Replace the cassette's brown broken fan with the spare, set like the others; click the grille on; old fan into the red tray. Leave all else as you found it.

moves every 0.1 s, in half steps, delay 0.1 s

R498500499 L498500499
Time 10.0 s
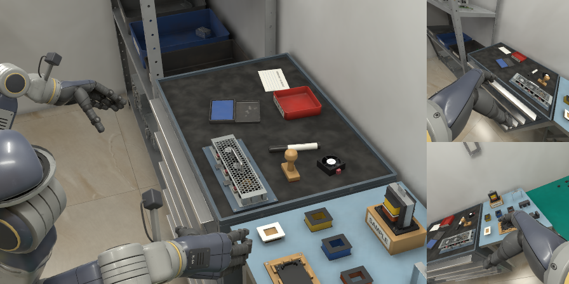C537 R498688426502554584599508492096t515488623i521606624m504606625r487607622l472604602e412709399 L438685521569569477473494404096t515512623i521394624m504394625r487393622l472396602e365712471

hold
L498498499i501500500r500511501l500502501
R498498499 Li502500500m501500500r500542494l502524507
Lm502500500r502564467l506554496
Lr503551448l507561468
Li501500500r502524456l505539455
Lr501504479l501511465
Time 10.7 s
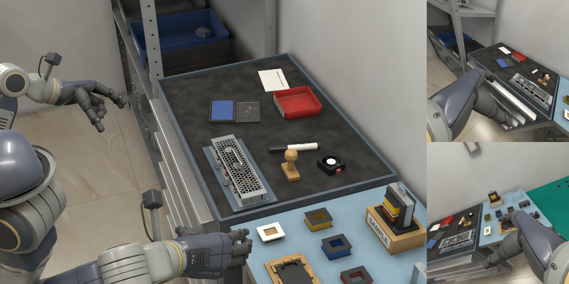C537 R498688426502554584599508492096t515488623i521606624m504606625r487607622l472604602e412709399 L438685521569569477473494404096t515512623i523394624m506394625r490460581l478458587e365712471

Ll500499483
Lr500500498
Lr500499496l501500497 B502502496
Lr500499496 B507507485
Lr500500498 B514514470
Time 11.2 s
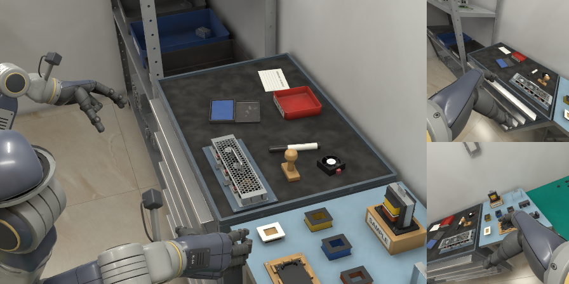C537 R498688426503554584599508491096t515488623i521606624m504606625r487607622l472604602e412709400 L439685521569569476472495404096t515512623i524395624m506394625r490460568l479461560e367712473

Lr500500499 B520520456
B525525445
B530529436
B533531431
B533531430
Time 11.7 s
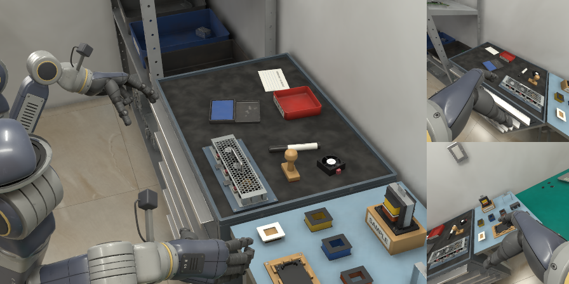C537 R500688422520554582596508472096t515488623i521606624m504606625r487607622l472604602e411709414 L461685527563569463454494411096t515512623i524395624m506394625r490460566l479461560e382712496

B531530432
B529528438
B525525446
B519519457
B513513471
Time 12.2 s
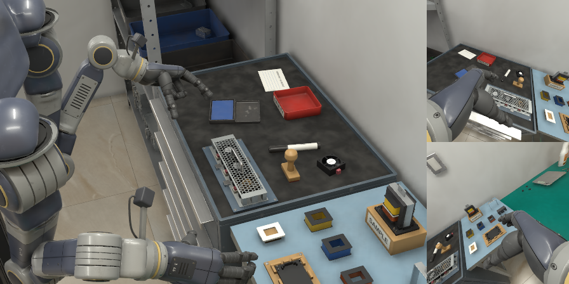C537 R502688417538554575586508450096t515488623i521606624m504606625r487607622l472604602e413709429 L489685528552569449434494425096t515512623i524395624m506394625r490460566l479461560e403712515

B506506486
hold
hold
hold
hold
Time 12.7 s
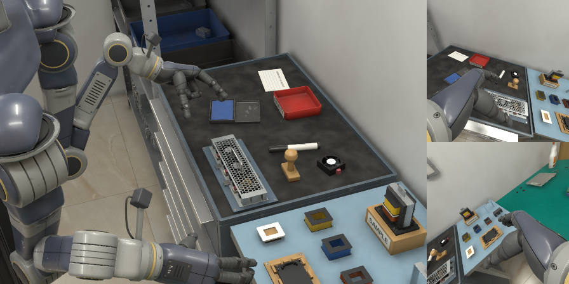C537 R501688415541554573584508447096t515488623i521606624m504606625r487607622l472604602e413709431 L492685526550569448431495427096t515512623i524395624m506394625r490460566l479461560e405712516

hold
hold
hold
hold
R514500522494496498500t500505501i500495501m500494500r500494500l500496502 L493502520508502503500t500495501i500509501m500506500
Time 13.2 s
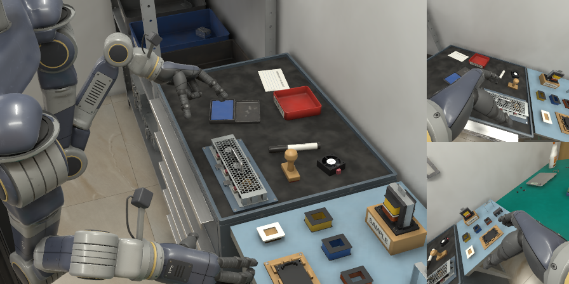C537 R502688415541554573584508447096t515488623i521606624m504606625r487607622l472604602e413709431 L493685527550569447432494427096t515512623i524395624m506394625r490460566l479461560e405712516

R532502548488492496500t500512501i500488501m500488500r500488500l500491505 L490506547518502506500t500488501i500515501m500512500
R544504569482488494500t500511501i500487501m500488500r500488500l500492504 L488508568526504509500i500514500m500512500
R547506586477486494500t500513500i500489500m500488500r500488500l501494503 L486510581530504510500t500487500i500511500m500512500
R541506597474484491500t500512500i500489500m500488500r500488500l501492503 L485512585533504512500t500493500i500505500m500510500
R530506601473482490500t500512500i500489500m500488500r500488500l501492502 L482512586533504512500t500493500i500503500m500505500
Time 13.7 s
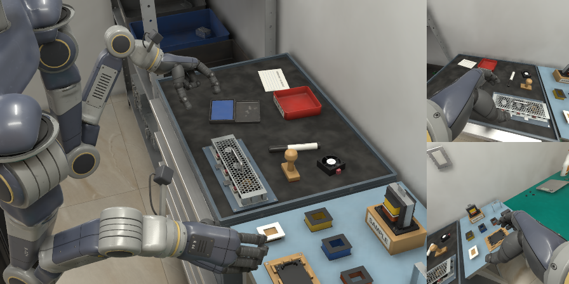C537 R512690432536564568589497455073t515503624i521590626m504591625r488591622l472595607e412710423 L490688544543582462429505429072t515497624i524413625m506409625r490460566l479461560e415712519

R518506605471482492500t500512500i500489500m500488500r500488500l500490502 L482510586533504512500t500498500m501500500
R510508606470480490500t500511500i500489500m500488500r500488500l500487500 L482510586535504510500t500490500i500505500m500503500r500500499l500500499
R501508604470480490500t500510500i500488500m500488500r500488500l500488500 L483512584535506510500t500498500i500501500m500502500
R495508602470480490500t500509500i500488500m500488500r500488500l500489500 L483514584533506512500t500492500i500504500m500505500
R486508601471480492500t500509500i500494500m500495500r500495500 L485512585533504512500t500503500i500498500m500501500
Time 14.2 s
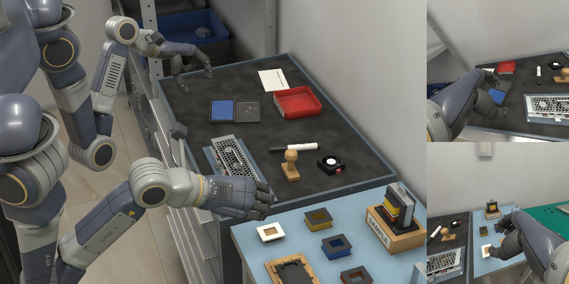C537 R515693461530578554595479476037t515520624i521572626m504572625r488572622l473576609e424712413 L485692569532594488425518437059t515489624i524417625m506414625r490460566l479461559e423711524

R482508600471480492500t500503500i500495500m500495500r500496500l500495500 L485514585535504510500l500500501
R477508600471482492500t500503500i500498500m500498500l500496500 L483514584535504510500m500499500
R474508600471480492500t500502499i500497499l500496500e603486508 L483512581533504512500m500499500
R474508600470480490500t501511497i500494498m500497499e608476522 L485510565527502510500
R477510600470480490500t500502500i500501500m500499500 L489508546521502505500
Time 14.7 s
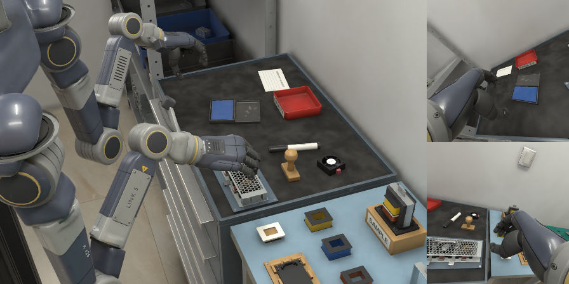C537 R510696489529589536595468502023t515527624i521564625m504566625r488566622l473569609e450709414 L481696593522596517420528447062t515492624i524415625m506415625r490460566l479461560e425711527

R474510600471480492500i500502501 L492504524
R473510599473480493500i500503501m500501500 L497500508504500501500
R480520596473480493500m500501500
R487532587475482494500
R497544555485490497500
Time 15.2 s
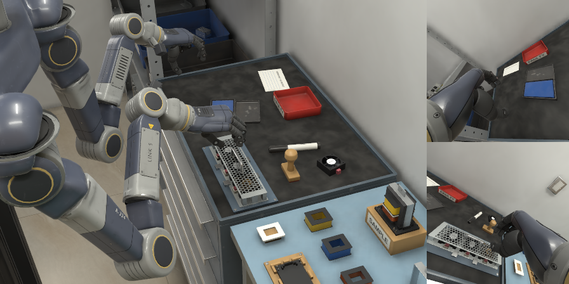C537 R504701515532594515589465529021t515529624i521565625m504565625r488566622l473568609e468699432 L480697599520595524419530450062t515492624i524415625m506415625r490460566l479461560e425711527

R509546521497496498500
R510530503
R504510498
hold
hold
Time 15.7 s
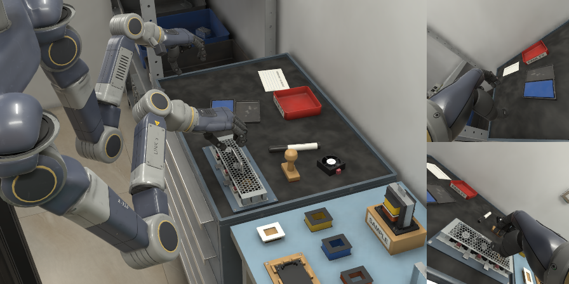C537 R506709521533594512588465533022t515529624i521565625m504565625r488566622l473568609e467699432 L480697598520595524419530450062t515492624i524415625m506415625r490460566l479461560e425711527

hold
hold
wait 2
R498498496 L498496496
R496498495e507498497 L496496495
hold
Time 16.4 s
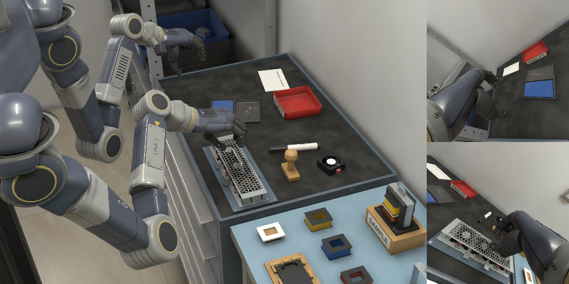C537 R505709521532594512588465533022t515529624i521565625m504565625r488566622l473568609e468699432 L480697598520595524419530450062t515492624i524415625m506415625r490460566l479461560e425711527

hold
hold
R504516498
R508534496499498502500
R510542497
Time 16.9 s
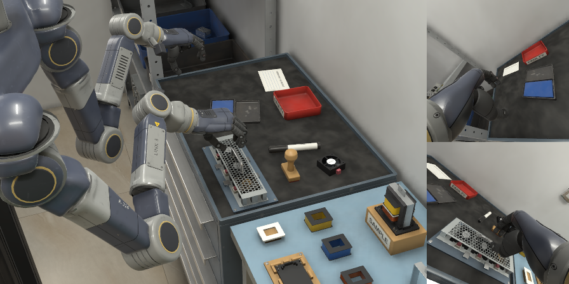C537 R506712521532594512588465533022t515529624i521565625m504565625r488566622l473568609e467700430 L480697598520595524419530450062t515492624i524415625m506415625r490460566l479461560e425711527

R511540498
R512536501
R509530501t500504500i500496500m500496500r500495500l500496500
R504518501t500505500i500495500m500495500l500495500
R501506498t500505500i500495500m500495500r500494500l500495500
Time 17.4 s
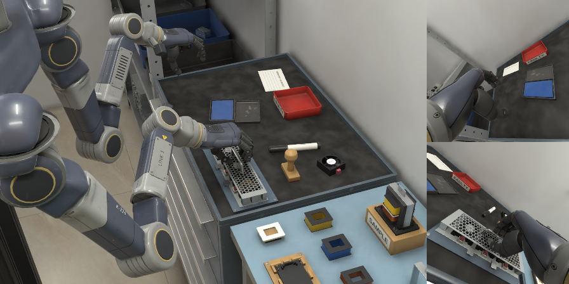C537 R509722521532594512588466534018t515530624i521563626m504563625r488564622l472566609e465701429 L480697598520595524419530450062t515492624i524415625m506415625r490460566l479461560e425711527

R500504497t500504500i500494500m500495500r500494500l500494500
Rt500504500i500495500m500495500r500494500l500494500
R501504498t500504500i500494500m500495500r500494500l500494500
R501506498t500504500i500494500m500495500r500494500l500494500
R500506500t500504500i500499499m500495500
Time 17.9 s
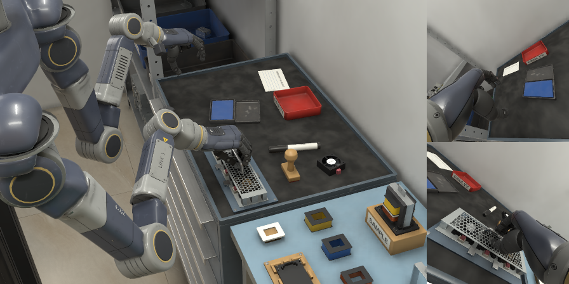C537 R510722521532594512588466534003t515537624i521556626m504556625r487555622l472557610e465702429 L480697598520595524419530450062t515492624i524415625m506415625r490460566l479461560e425711527

R500506500t500504500m500495500
R498508499t500503500i500501499m500497500r500499499
R501506498t501505498i500494499m500498499r500498499l500497500
R501502498t503520490i499485495m500494496r501496498l500499500
R501494498t505533480i498477490m501490494r501495498l500498500
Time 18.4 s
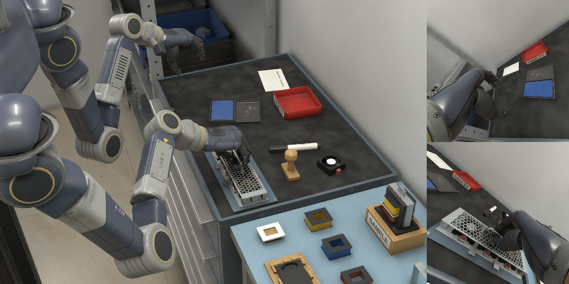C537 R510723521532594512588466534000t515543623i521554625m504550625r487552622l472552610e465702429 L479697598520595524419530450062t515492624i524415625m506415625r490460566l479461560e425711527

R498484499t505535478i498476488m501490494r501495498l500497500
R497472498t504527485i498480491m501493497r500497499
R498452499t504526486i498481491m500495497
R497446498t505527484i499479489m501494496
R497440498t505529482i498477488e524480515
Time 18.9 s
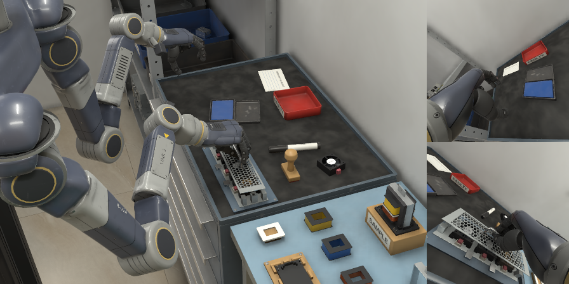C537 R510716521532594512588466534000t515547622i521553626m504548624r488548621l472549610e467700431 L480696598520595524419530450062t515492624i524415625m506415625r490460566l479461560e425711527

R500440497t506532480i498476488m501493496r501498499
R500460497
hold
Ri498475487
R500498497r500499499
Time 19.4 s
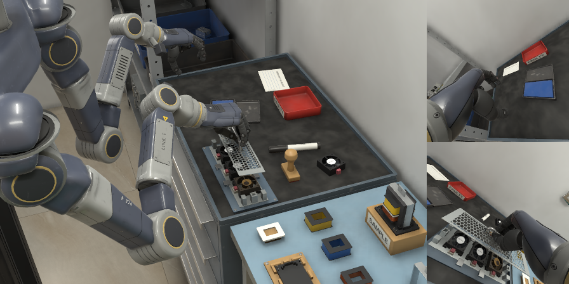C537 R510706521532594512588466534000t515548621i521554626m505548624r488548620l472549610e470697433 L480697598520595524419530450062t515492624i524415625m506415625r490460566l479461560e425711527

hold
Rl501500500
R499496494r500499500 L500498493
R500492473498504499500 L508502471498502499500
R504486446500508500500r500499500 L517506446497506498500
R510478421500512500500 L528510421497508498500
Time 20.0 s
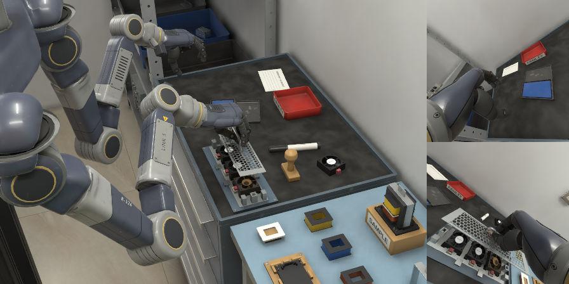C537 R510706519532594511588466533000t515548621i521553626m505548624r488549621l472550610e470698432 L481697596521595523418530450062t515492624i524415625m506415625r490460566l479461560e424711526

R513476403500514500500 L535514404495508496500
R514478396500514500500e476522448 L537516398495508496500
R514482396500516500500e472520450 L536516400494510498500
R514484399498516499500 L536516400492510497500
R514488399498514499500 L534518399492510497500
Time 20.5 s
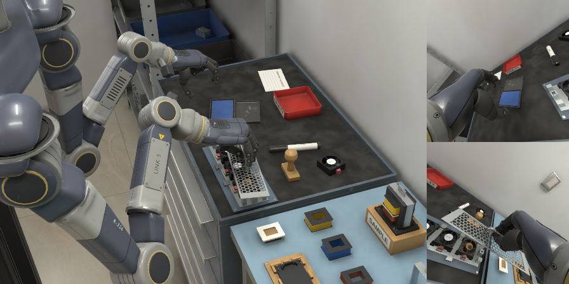C537 R515700491533594507592466520000t515548621i521553626m505548624r488549621l472550610e461705416 L491702568525596516415529456062t515492624i524415625m506415625r490460566l479461560e408712516

R514492396500514500500 L534518399492510497500
R514494396500516500500l501499499 L533516400492510497500
R514494396498516499500 L534516399493510500500
R515496397498516499500 L536516400494508505500
R515496397500516500500 L537516401493508513500
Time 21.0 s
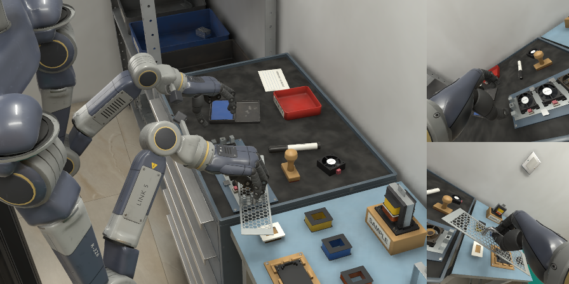C537 R519698462534594502594466507000t515548621i521553626m505548624r488548621l472549609e443711409 L501707539527596507412527462062t515492624i524415625m506415625r490460566l479461560e404712518

R515496397499516502500 L537516401494508518500
R515496397499516502500 L540518401495508524500
R513496401500514500500 L540516403496508526500
R510498418498512499500 L532512419497508525500
R505496442498508499500 L521508441496506519500
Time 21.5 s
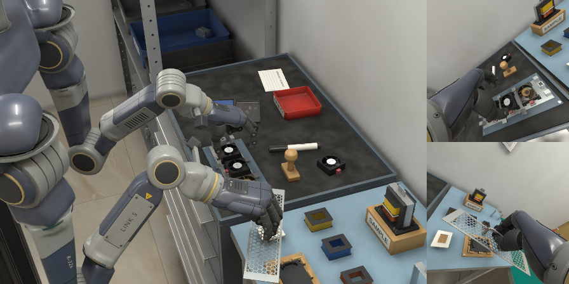C537 R524697434534594498594466493000t515548621i521553626m505548624r488548621l472549609e432712411 L512712512507600502406507468062t515492624i524415625m506415625r490460566l479461560e427711521

R502496470 L511504468497504510500
R500498490500502500500 L503500490
R498498499
hold
hold
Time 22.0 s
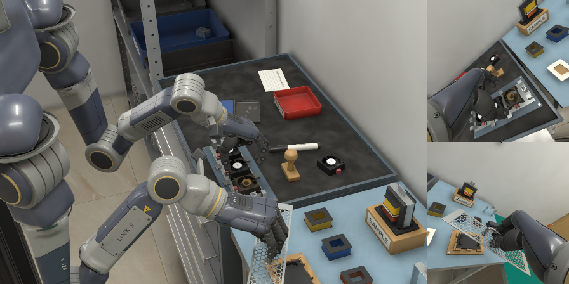C537 R525697428534594496594466491000t515548621i521553626m505548624r488548621l472549609e431712411 L514713506500600500405500470062t515492624i524415625m506415625r490460566l479461560e432710520

hold
hold
L497500500
R498498503 L498500503
L498500503
hold
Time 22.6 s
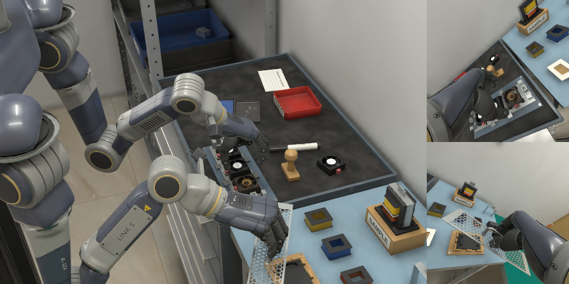C537 R525697429534594496594466491000t515548621i521553626m505548624r488548621l472549609e431712411 L514713507500600500405500470062t515492624i524415625m506415625r490460566l479461560e431710521

R497498500
hold
Rr499500500 L499502502
Ri498474486 L499522502
L500542503500498500500
Rr500499500 L500546503
L500542503t500495500i500504500m500504500
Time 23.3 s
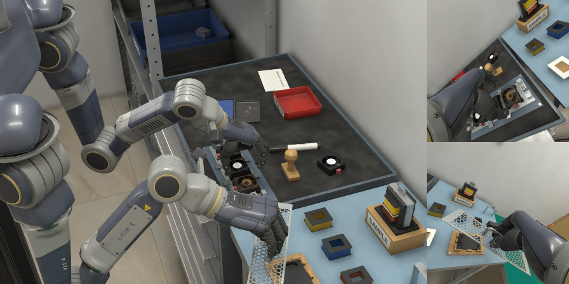C537 R525697429534594496594466491000t515548621i521553626m505548624r487549621l472549609e431712411 L514719507500600500405500469062t515492624i524415625m506415625r490460566l479461560e427711521

L499536502i500505500m500505500
L497528500t500495500i500505500m500505500
L498518499t500495500i500505500m500505500
Li500505500m500505500
Rl500500501 L497500500t500496500
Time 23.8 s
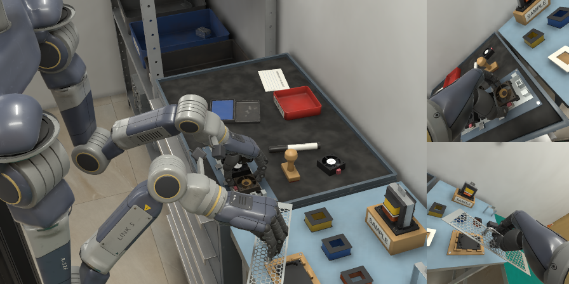C537 R525697429534594496594466491000t515548621i521553626m505548623r487548621l472549609e431712411 L515727507500600500405500469049t515485624i524421625m506421625r490460566l479461560e423712521

Lt501486498i499507499m500507498l500500499
Rr501498500 Lt502471493i499514498m500514496r500500497l501500497
Rl501500499 Lt503464489i498518496m499518494
L497496500t502472493i499515498m499515496r500500497
L497484500t502475494r500500497l501500497
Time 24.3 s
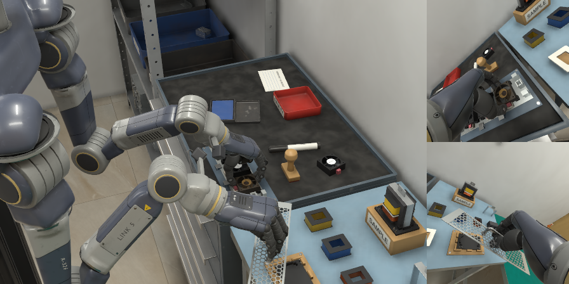C537 R525697429534594496594466491000t515548621i521553626m505548623r488548622l471549610e431712411 L514727507500600500405500469044t515482624i523423625m506422625r490460563l479461557e423712521

Rr500498499 L497468500t501480496i499512498m500512497
L498442499t501486498i499509499m500509498r500500497
Rl501499500 L500422503t501490499i500507499m500507499r500500497l500500498
L507412517499498494500t500492499i500505499m500505499l500500498
L513416537501496486500t500493499i500504499m500504499r500499498l500499498
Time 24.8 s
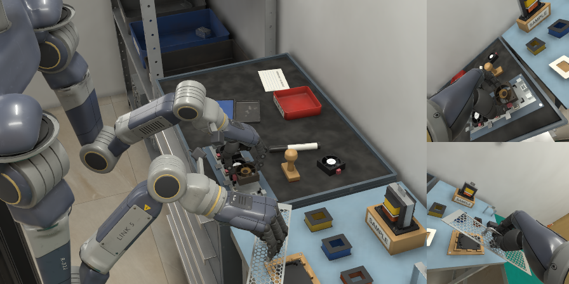C537 R525697429534594496594466491000t515548621i521553626m505548623r487548621l471550609e431712411 L515713508501600500405501469045t515484625i524424626m506423625r490461559l479461554e433710521

L522442565502494477500t500494499i500502499m500503499
L529472586503494472500t500493499i500503500r499498500l500499500
L533490593504492471500t501488499i500505500m500505499l500499500
L537498596503492472500t501483497i499508499m500508498r499498500
L538502597504492478500t501481497i499509499m500509498r500499499l500499499
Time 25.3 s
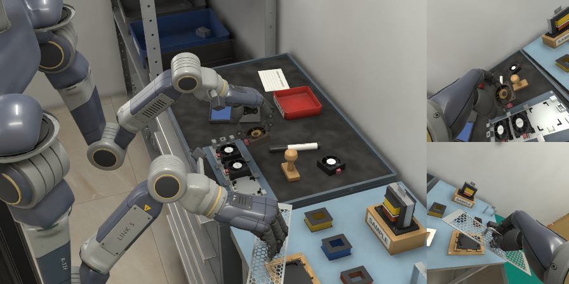C537 R524697429534594496594466491000t515548621i521553626m505548623r487548621l471549609e431712411 L524702529523597503410523464046t515484624i524423626m506423625r490459558l478459553e429710523

L540500595505492486500t501483497m500508498r500499498
Rl501500500 L541500594504490491500t501485498i499507499r500499498
L541500594504490495500t501487498m500506499l500500499
L540498595503492500500t501489498i499506499
L542498595502492504500t501490499i500505499m500505499
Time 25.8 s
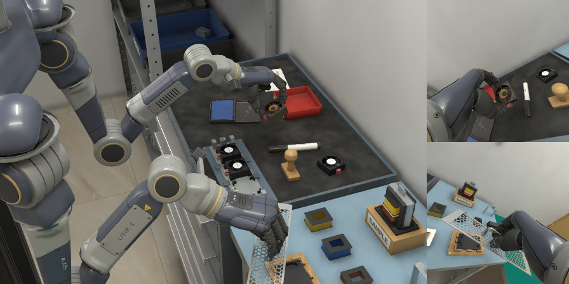C537 R525697429534594496594466491000t515548621i521553626m505548623r487548621l471550610e431712411 L536702555531595508415532458045t515484624i523424625m506423625r490457556l478458551e437708528

L544498596500490510500
L544498596495492516500
L545498595491492523500t501487498e581438562
L545502592489492529500i499506499m499506499
L538520584489492529500
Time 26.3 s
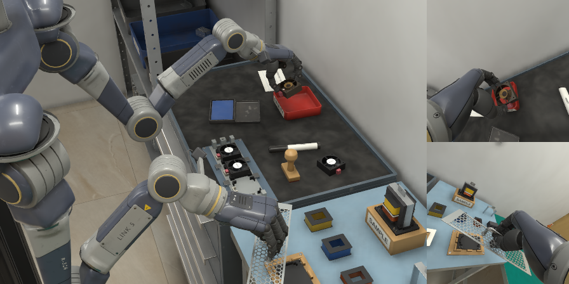C537 R525697429534594496594466491000t515548621i521553626m505548623r487548621l471550610e431712411 L547703579519598507415519451046t515484624i524424625m507423625r490457556l478458551e453698538

L531542570490494525500
L518552540495496514500
L505550514499498504500
L500532500
L498512496
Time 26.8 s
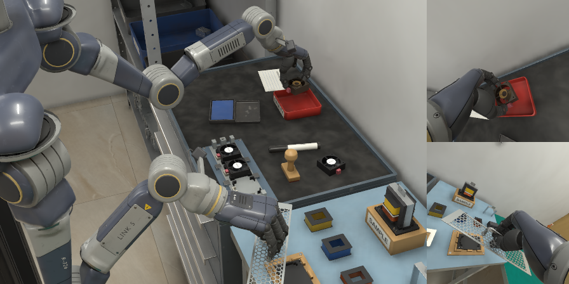C537 R525697429534594496594466491000t515548621i521553626m505548623r487548621l471550610e431712411 L553715595500600500416500446045t515484624i523423625m506423625r490457556l478458551e464685548

hold
hold
L498498499
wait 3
L497496498
L498496496
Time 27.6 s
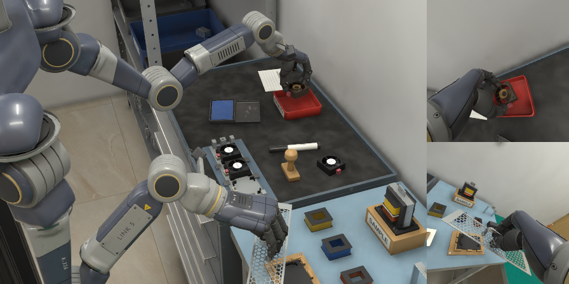C537 R525697429534594496594466491000t515548621i521553626m505548623r487548621l471550610e431712411 L553715595500600500416500446045t515484624i523423625m506423625r490457556l478458551e464685547

hold
hold
hold
L500516500
L500536500499502502500
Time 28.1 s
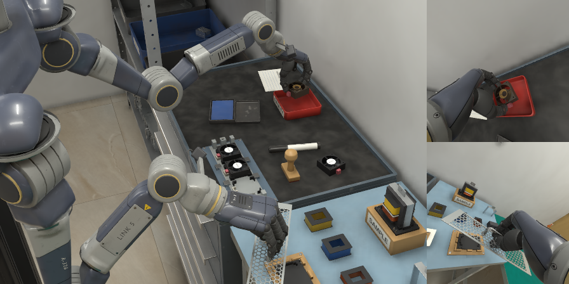C537 R525697429534594496594466491000t515548621i521553626m505548623r487548621l471550610e431712411 L554717594500600500416500446045t515484624i523423625m506423625r490457556l478458551e464685547

L501542498
L500536500
L498532499
L498526499t500491499i500504500m500504499
L498514499t500497500i500501500m500501500
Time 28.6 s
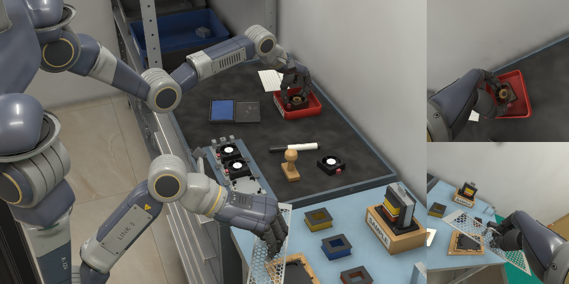C537 R525697429534594496594466491000t515548621i521553626m505548623r487548621l471550610e431712411 L554727595499600499415499447046t515484624i523423625m506423625r490457556l478458551e463686547

L497506498t500501500i500499500m500499500
Lt500502500i500498500m500498500
L498498499t500503500i500497500m500497500
Lt500503500i500497500m500497500
Lm500497500
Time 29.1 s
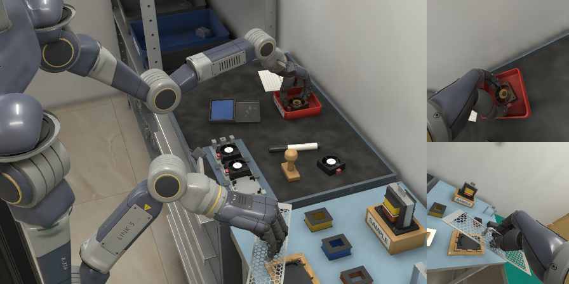C537 R525697429534594496594466491000t515548621i521553626m505548623r487548621l471550610e431712411 L554728595499600500415499447052t515487624i524420625m506420626r490457556l478458551e463687547

L498494499r500502503l500500503
L498470499i500499500r500502506l500501503
L499446494501500498500t500503500i500496500m500496500r500501504l501502506
L500438476505500489500i500496500r500500502l501501503
L503442455507500480500t500503500r500500502l500500503
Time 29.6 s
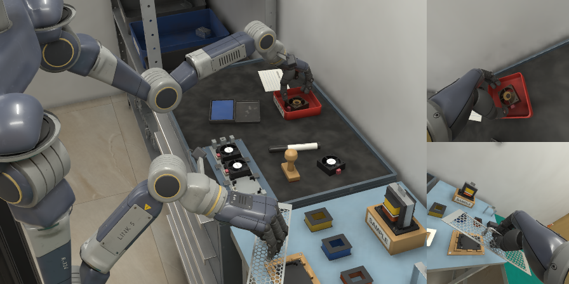C537 R525697429534594496594466491000t515548621i521553626m505548623r487548621l471550610e431712411 L555719593503600501415504447059t515490624i524416625m506416626r490459561l478460556e462688546

Rr500498499 L504466436510500473500l500500502
L508488424511500468500r500500502
L510500411510500470500r500500502
L513502401507500473500r500500502l501500501
L516502396502502480500r500500502
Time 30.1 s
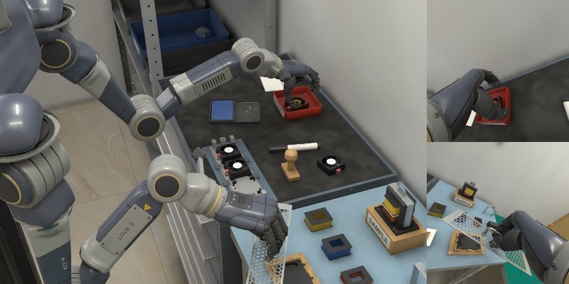C537 R525697429534594496594466491000t515548621i521553626m505548623r487547621l471550610e431712411 L558714571530595510420530448062t515492624i524415625m506415626r490459564l478460558e451701533

L516500396498502489500r500500502
L518498397494502498500l500501501
L521498396493502507500
L521498399491500519500
L522498402493500527500
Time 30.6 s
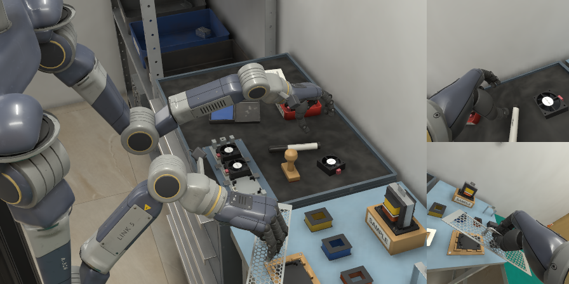C537 R525697429534594496594466491000t515548621i521553626m505548623r487547621l471550610e431712411 L564715542528596505419526448062t515492624i524415625m506415626r490459566l478461560e454700524

L522496412494502533500
L518498424495502534500
L513506445496500526500
L506514465497500518500
L500512483499500509500
